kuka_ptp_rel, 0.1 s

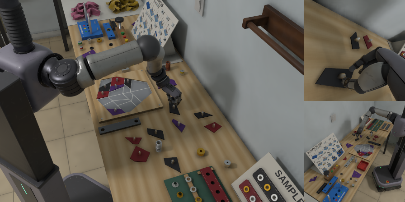R joints 108 38 24 90 76 63 -36, 485 -342 32, 0 0 -100, 6 -100 0, 9, tips 12 24 104, 13 54 105, 6 37 62, -8 34 55. Torso joints 826. Base. Camera -436 -805 1002, 62 39 -68, 53 -85 -1

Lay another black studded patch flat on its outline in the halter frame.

PTP_REL {A1 -0.74, A2 -0.22, A3 0.01, A4 -0.41, A5 -0.21, A6 -0.37, A7 0.37}
GRIP(9.2)
